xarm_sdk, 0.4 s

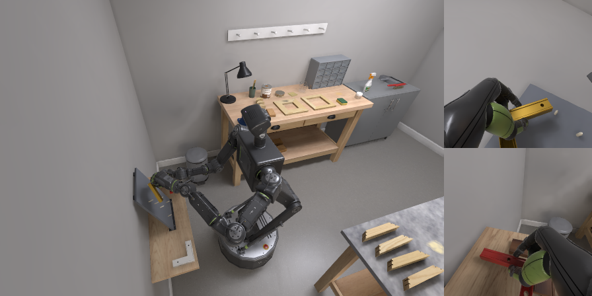R 581 -233 60, 55 -4 -83, -8 -100 0, 7, tips 16 31 124, 17 60 126, 6 45 63, -10 43 56, -22 41 51. L 618 12 342, 69 -35 -63, -34 61 -72, 11, tips 16 -29 124, 16 -64 125, 7 -45 63, -10 -43 56, -22 -42 51. Base. Camera 484 805 1227, -22 -72 -66, -96 29 0
right.set_servo_cartesian([581.1, -233.4, 59.6, -179.8, -33.5, -4.7])
right.set_gripper_position(61)
right.move_thumb(15.7, 30.8, 124.3)
right.move_index(16.7, 60.4, 125.8)
right.move_middle(6.5, 45.0, 62.6)
right.move_ring(-10.2, 42.6, 56.2)
right.move_little(-21.7, 41.3, 51.2)
left.set_servo_cartesian([617.6, 12.1, 342.5, -131.2, 17.5, -131.7])
left.set_gripper_position(96)
left.move_thumb(15.6, -28.8, 124.2)
left.move_index(15.6, -64.5, 125.3)
left.move_middle(6.7, -44.9, 62.6)
left.move_ring(-10.0, -43.2, 55.6)
left.move_little(-22.0, -41.6, 50.7)
base.move(0.0, 0.0, 0.0)

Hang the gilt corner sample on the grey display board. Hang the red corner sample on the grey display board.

right.set_servo_cartesian([581.0, -233.5, 59.7, -179.8, -33.5, -4.7])
right.set_gripper_position(0)
right.move_thumb(17.4, 45.9, 119.2)
right.move_index(18.4, 45.4, 120.6)
right.move_middle(6.5, 45.0, 62.5)
right.move_ring(-10.6, 42.1, 55.6)
right.move_little(-21.3, 41.3, 51.3)
left.set_servo_cartesian([630.4, 0.6, 352.4, -133.9, 21.4, -138.6])
left.set_gripper_position(0)
left.move_thumb(16.3, -43.1, 119.5)
left.move_index(17.4, -50.3, 120.6)
left.move_middle(6.7, -44.9, 62.5)
left.move_ring(-10.1, -43.5, 55.5)
left.move_little(-21.7, -41.6, 50.6)
